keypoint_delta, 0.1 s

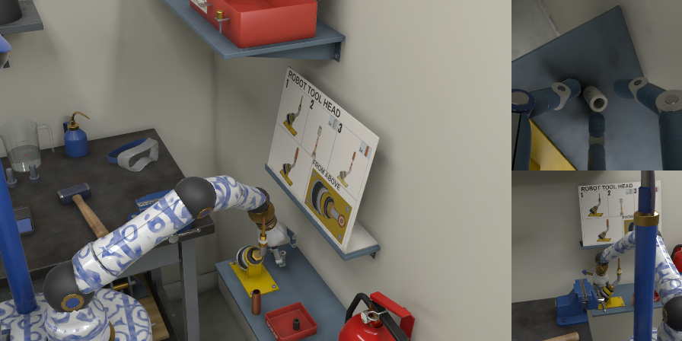R 94 1186 1399, 33 92 19, 83 -18 -53, 38, tips 0 -27 147, 23 14 147, -23 13 147. Camera 1212, 1 54 84, 100 -1 0

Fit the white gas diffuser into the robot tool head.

R500503500504499497496500502t500500500i500499500m501500500
